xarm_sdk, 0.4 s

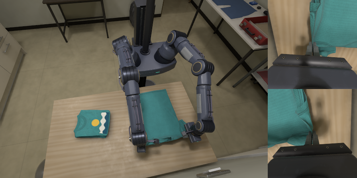R 680 -174 69, 3 14 -99, 98 -18 0, 2. L 679 114 69, -1 -14 -99, -100 0 1, 2. Base. Camera 803 -265 969, -51 11 -85, 19 98 1
right.set_servo_cartesian([679.7, -173.8, 68.9, 180.0, -8.2, 79.8])
right.set_gripper_position(19)
left.set_servo_cartesian([678.8, 113.6, 69.2, 179.7, -8.2, -90.0])
left.set_gripper_position(19)
base.move(0.0, 0.0, 0.0)

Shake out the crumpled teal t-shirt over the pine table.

right.set_servo_cartesian([696.0, -173.3, 33.2, 179.7, -8.2, 84.0])
right.set_gripper_position(0)
left.set_servo_cartesian([696.5, 113.0, 33.3, 179.9, -8.2, -89.9])
left.set_gripper_position(0)
base.move(-0.2, 0.0, 0.0)
